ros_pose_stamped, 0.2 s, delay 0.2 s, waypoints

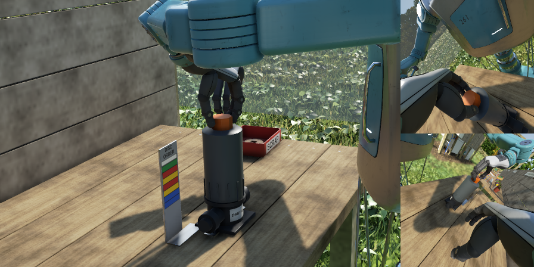R 423 -248 175, 0 0 -100, 25 97 0, 69, tips 15 4 125, 21 88 125, 4 89 125. L 411 4 219, 0 0 -100, 70 71 0, 33, tips 15 -23 124, 21 -72 125, 3 -70 125. Base. Camera 263 1024 509, 17 -94 -30, -98 -17 -5
right_pose: {position: {x: 0.4228, y: -0.2480, z: 0.1751}, orientation: {x: 0.127, y: 0.992, z: 0.000, w: 0.001}}
right_gripper: {position: 0.0691}
right_thumb: {thumb_x: 0.0152, thumb_y: 0.0045, thumb_z: 0.1247}
right_index: {index_x: 0.0215, index_y: 0.0884, index_z: 0.1253}
right_middle: {middle_x: 0.0043, middle_y: 0.0888, middle_z: 0.1252}
left_pose: {position: {x: 0.4109, y: 0.0036, z: 0.2190}, orientation: {x: -0.380, y: -0.925, z: -0.001, w: 0.001}}
left_gripper: {position: 0.0330}
left_thumb: {thumb_x: 0.0148, thumb_y: -0.0233, thumb_z: 0.1239}
left_index: {index_x: 0.0208, index_y: -0.0721, index_z: 0.1252}
left_middle: {middle_x: 0.0033, middle_y: -0.0704, middle_z: 0.1247}
base: {forward: 0.0000, left: 0.0000, turn_left: 0.000}

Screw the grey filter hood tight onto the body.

right_pose: {position: {x: 0.4226, y: -0.2473, z: 0.1757}, orientation: {x: 0.127, y: 0.992, z: 0.000, w: 0.001}}
right_gripper: {position: 0.0694}
right_thumb: {thumb_x: 0.0145, thumb_y: 0.0050, thumb_z: 0.1247}
right_index: {index_x: 0.0214, index_y: 0.0886, index_z: 0.1253}
right_middle: {middle_x: 0.0046, middle_y: 0.0886, middle_z: 0.1251}
left_pose: {position: {x: 0.4095, y: 0.0037, z: 0.2178}, orientation: {x: -0.726, y: -0.688, z: -0.003, w: 0.000}}
left_gripper: {position: 0.0188}
left_thumb: {thumb_x: 0.0177, thumb_y: -0.0602, thumb_z: 0.1089}
left_index: {index_x: 0.0200, index_y: -0.0462, index_z: 0.1169}
left_middle: {middle_x: 0.0042, middle_y: -0.0582, middle_z: 0.1206}
base: {forward: -0.0001, left: 0.0000, turn_left: -0.001}
